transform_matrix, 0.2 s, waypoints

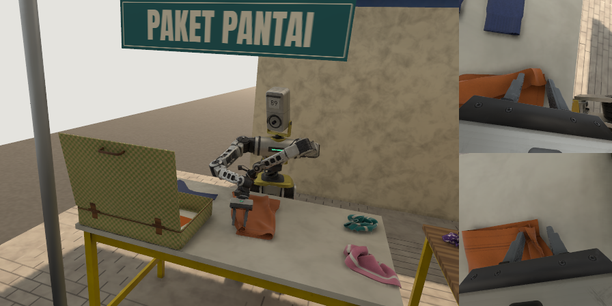R 659 -191 38, 57 -4 -82, -7 -100 0, 45. L 235 -227 34, -14 -56 -82, -97 24 0, 45. Base. Camera 2071 -151 808, -96 -7 -28, -9 99 6
right matrix: 0.816 -0.066 0.575 0.659 -0.054 -0.998 -0.037 -0.191 0.576 -0.001 -0.818 0.038; gripper: 0.045
left matrix: -0.193 -0.971 -0.140 0.235 -0.796 0.238 -0.556 -0.227 0.573 0.005 -0.819 0.034; gripper: 0.045
base: 0.000 0.000 0.000

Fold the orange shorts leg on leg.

right matrix: 0.818 -0.060 0.572 0.659 -0.047 -0.998 -0.037 -0.191 0.573 0.003 -0.820 0.068; gripper: 0.058
left matrix: -0.196 -0.971 -0.138 0.235 -0.797 0.239 -0.555 -0.227 0.572 0.001 -0.820 0.064; gripper: 0.058
